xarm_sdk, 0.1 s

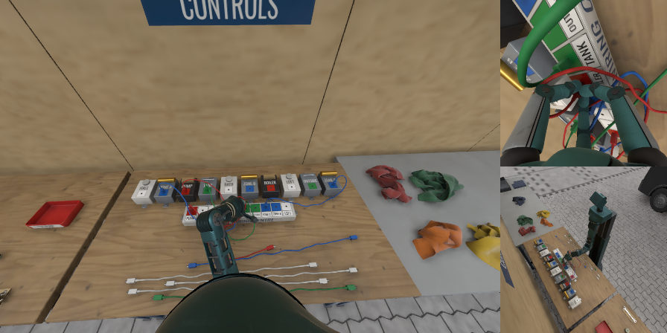R 496 -4 60, 48 -5 -87, -37 90 -25, 2, tips 0 -13 152, 1 0 145, -13 7 152. Base. Camera 107 -13 722, 69 -11 -71, -16 -99 0
arm.set_servo_cartesian([496.2, -4.4, 59.6, -164.0, 24.6, -150.9])
arm.set_gripper_position(14)
arm.move_thumb(0.0, -12.8, 151.8)
arm.move_index(0.8, 0.5, 145.1)
arm.move_middle(-12.7, 7.3, 151.7)
base.move(0.0, 0.0, 0.0)

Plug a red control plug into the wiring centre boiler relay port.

arm.set_servo_cartesian([496.1, -4.4, 57.5, -164.3, 24.2, -151.1])
arm.set_gripper_position(117)
arm.move_thumb(0.0, 10.7, 136.8)
arm.move_index(-14.7, -8.5, 132.1)
arm.move_middle(17.1, -10.1, 128.3)
base.move(0.1, 0.0, 0.0)
